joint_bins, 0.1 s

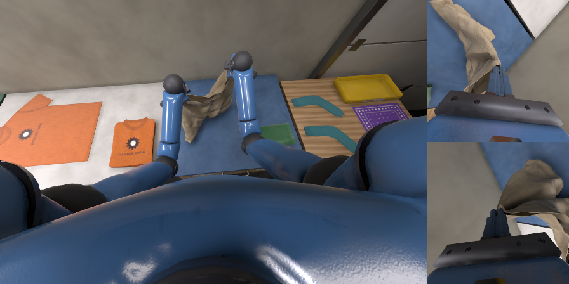R joints -7 28 100 -4 -85 -68, 705 -161 1188, 68 0 -73, -70 28 -66, 4. L joints -16 20 107 -9 -99 -52, 609 98 1128, 50 1 -87, 79 42 45, 2. Torso joints 823. Base. Head -6 67. Camera 88 -6 1724, 38 -4 -92, -11 -99 0

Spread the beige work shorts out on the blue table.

128 129 130 128 126 126 15 131 131 129 129 128 122 0 128 128 128 128 128 128
